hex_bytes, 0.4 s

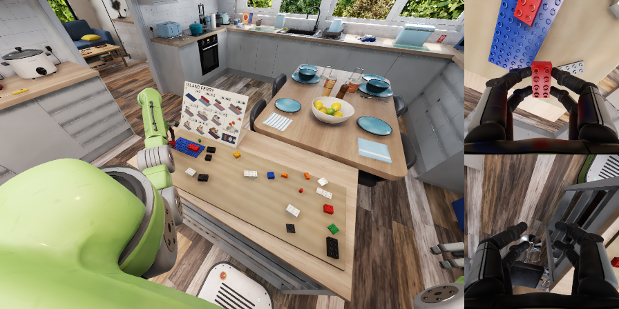R 667 565 71, 0 100 0, -100 0 10, 43, tips 18 -30 147, 18 29 147, -18 29 147, -18 -30 147. L -343 582 601, 0 100 0, 0 0 -100, 25, tips 19 20 146, 18 -21 146, -18 -21 146, -18 20 146. Base. Camera 673, 0 75 66, 100 0 0

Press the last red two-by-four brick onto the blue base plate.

800800800800800800A7D800800800800800800800800800800800800A1D5FC9027FD7FBC69EB6800800800800800800800800800800800800800800800
